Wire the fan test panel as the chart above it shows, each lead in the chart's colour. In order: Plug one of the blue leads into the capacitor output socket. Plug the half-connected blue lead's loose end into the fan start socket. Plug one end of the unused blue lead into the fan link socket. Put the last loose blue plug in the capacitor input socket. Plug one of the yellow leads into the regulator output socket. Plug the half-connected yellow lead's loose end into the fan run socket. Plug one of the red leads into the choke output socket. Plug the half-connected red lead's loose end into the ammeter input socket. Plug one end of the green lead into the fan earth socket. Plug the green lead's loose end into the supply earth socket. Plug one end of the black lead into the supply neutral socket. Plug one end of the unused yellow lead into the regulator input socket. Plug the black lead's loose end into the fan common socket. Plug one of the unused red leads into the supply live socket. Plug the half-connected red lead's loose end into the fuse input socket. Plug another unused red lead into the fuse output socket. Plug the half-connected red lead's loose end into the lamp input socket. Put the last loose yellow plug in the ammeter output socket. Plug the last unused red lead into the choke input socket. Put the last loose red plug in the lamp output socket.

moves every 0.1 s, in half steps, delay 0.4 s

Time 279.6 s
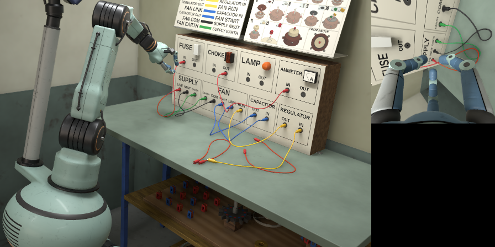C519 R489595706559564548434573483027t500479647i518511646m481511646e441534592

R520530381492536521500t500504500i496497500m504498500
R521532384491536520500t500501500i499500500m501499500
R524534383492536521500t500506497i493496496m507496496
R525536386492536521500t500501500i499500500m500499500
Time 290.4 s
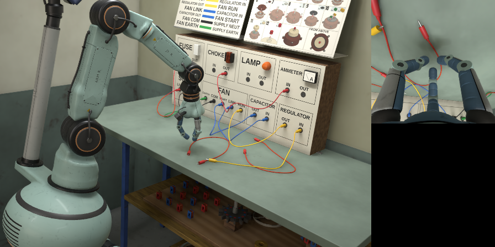C519 R513640620509599508457497590020t500482647i515509647m484509646e442531580

R506508487488526503500
R504504491493512501500
hold
hold
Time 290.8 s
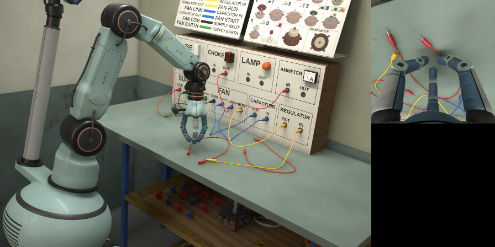C519 R515642616502599485498515599020t500482647i515509647m484509646e450534585

hold
R485510484500506500500
R474520470502510501500
R476522471502512501500
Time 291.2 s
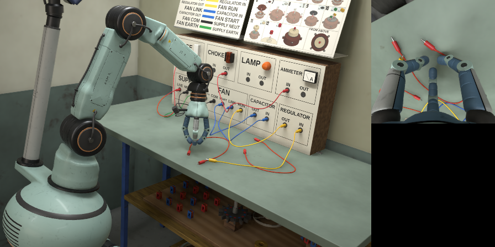C519 R516642615499598480505520598020t500482647i515509647m484509646e453535587

R486520482500512500500
R494516493
R496514498499502502500
R500510500
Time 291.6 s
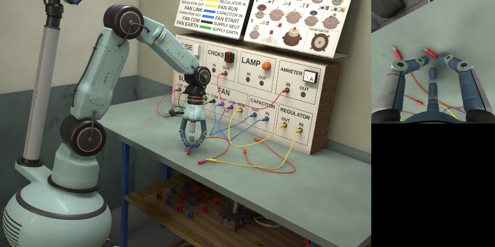C519 R512645611498598481510519598020t500482647i515509647m484509646e452535586

R502506501
R500504500
hold
hold
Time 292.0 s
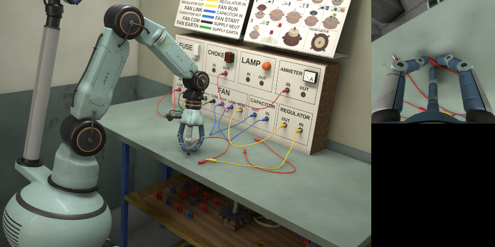C519 R511648609497598481514520597020t500482647i515509647m484509646e452535586

hold
hold
R501502498
R500504496
